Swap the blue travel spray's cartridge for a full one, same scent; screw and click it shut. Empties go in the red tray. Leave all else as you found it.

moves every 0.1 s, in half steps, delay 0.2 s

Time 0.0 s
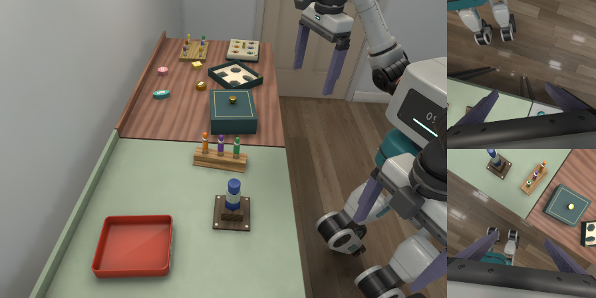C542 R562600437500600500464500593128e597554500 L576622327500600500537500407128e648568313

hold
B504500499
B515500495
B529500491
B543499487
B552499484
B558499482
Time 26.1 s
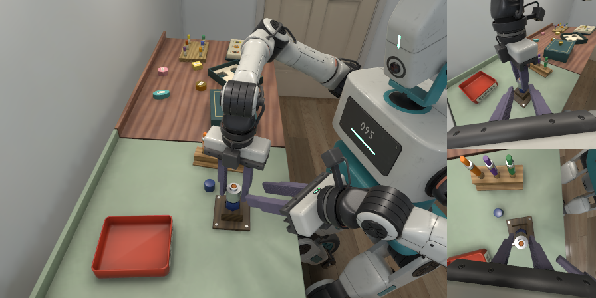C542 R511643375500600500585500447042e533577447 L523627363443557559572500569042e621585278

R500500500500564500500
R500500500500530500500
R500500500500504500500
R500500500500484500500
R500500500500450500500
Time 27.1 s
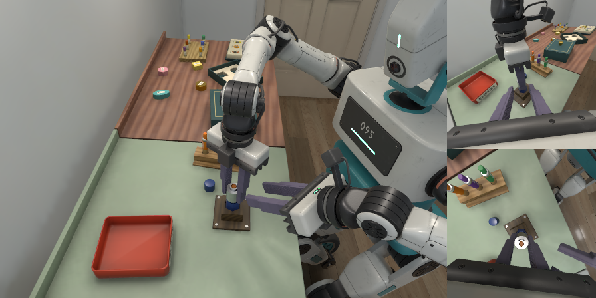C542 R511643375500600500587500451032e532578447 L523627363443557559572500569042e621585278

R500500500498398499500
R501500498498400499500
R503500499500400500500
R503500499500398500500
R503500499499398497500e497510503
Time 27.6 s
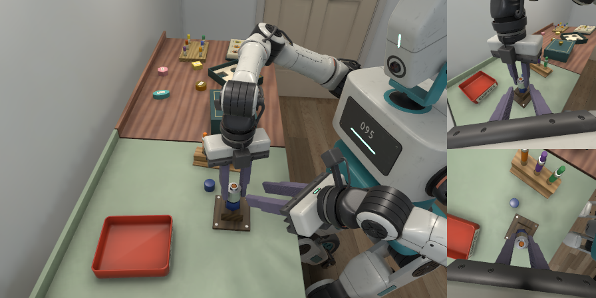C542 R511643375500600500594500534032e530582447 L523627363443557559572500569042e621585278

R503500499499400497500
R503500499498400499500
R503500499498398499500
R503500499501398498500
R503500499501400498500
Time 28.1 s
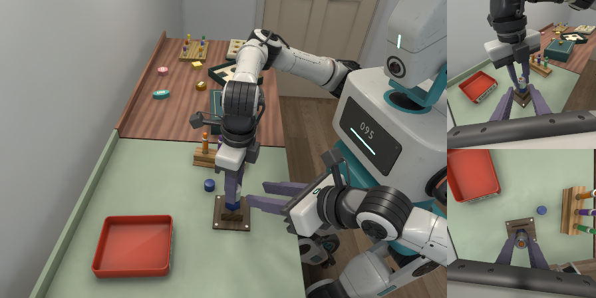C542 R511643375499600500518500598032e528587447 L523627363443557559572500569042e621585278

R502500501499400497500
R504500502499398497500
R504500502501398498500
R504498502501406498500e499504497
R504494502501442498500
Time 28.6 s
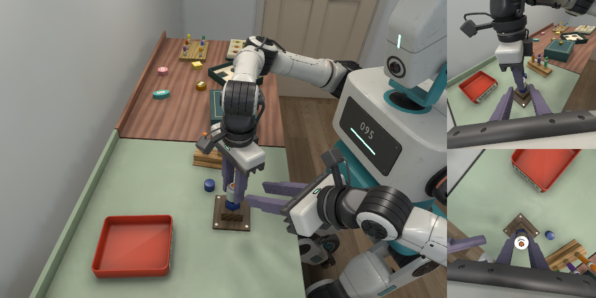C542 R511643374500600500437500578032e527590447 L523627363443557559572500569042e621585278

R504486502501480498500
R502482501
R502482501
hold
hold
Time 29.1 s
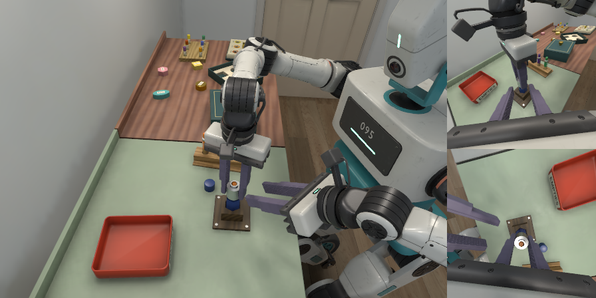C542 R511641374500600500409500542032e527590446 L523627363443557559572500569042e621585278

R502498501
hold
R502500501
R502506501
R502512501
R502518501
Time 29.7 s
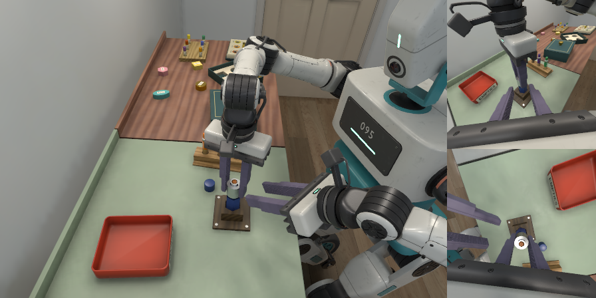C542 R511639374500600500409500542032e527589446 L523627363443557559572500569042e621585278

R502518501501498498510
R502512501501494498500
R502504501500490500500
R500500500500498500500
R500500500500516500500
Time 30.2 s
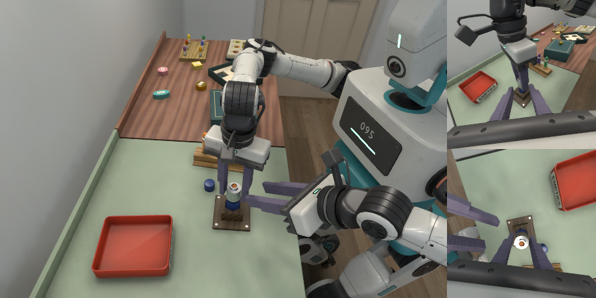C542 R512643375500600500408500539042e526591447 L523627363443557559572500569042e621585278

R500500500500554500500
R500500500500590500500
R500500500500606500500
R498500499500610500500
R500500500500610500500e506482501
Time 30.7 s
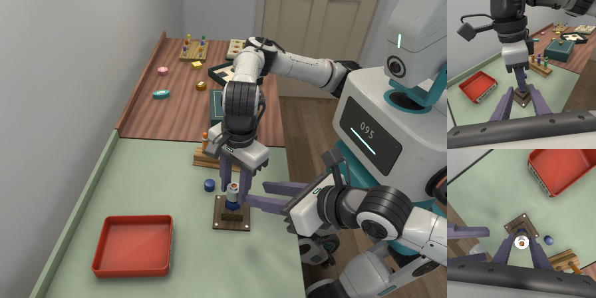C542 R512643375500600500436500577042e526590447 L523627363443557559572500569042e621585278

R500500500501610498500
R500498500500608500500
R500500500500608500500
R500500500500610500500
R500500500500610500500e508480501
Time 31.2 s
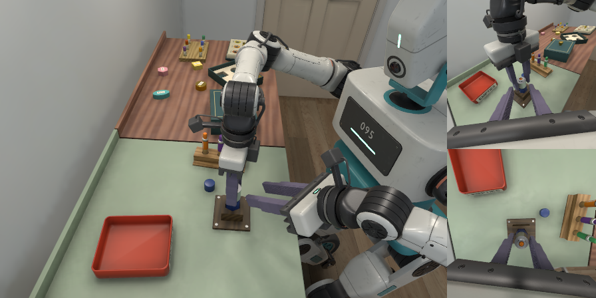C542 R512643375500600500533500594042e528586447 L523627363443557559572500569042e621585278

R500500500500610500500
R500498500500610500500
R500500500500610500500
R500500500500610500500
R500500500500608500500e513478499
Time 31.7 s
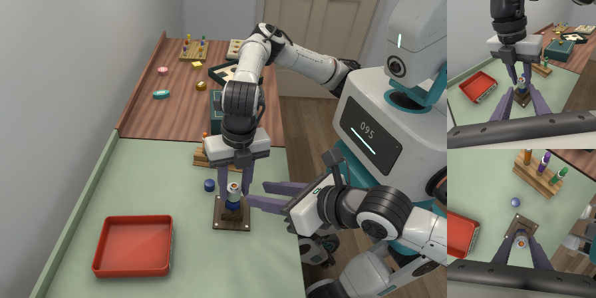C542 R512643375500600500600500509042e530581447 L523627363443557559572500569042e621585278

R500500500500602500481
R500498500500570500500
R500500500500532500500
R500500500500504500500
R500502500500484500500
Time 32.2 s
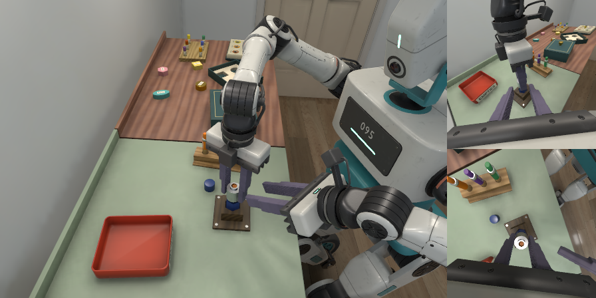C542 R512643375500600500579500439032e533577447 L523627363443557559572500569042e621585278

R500502500500446500500
R500500500500410500500
R500502500500392500500
R500502500500390500500
R500502500498390499500e492514503
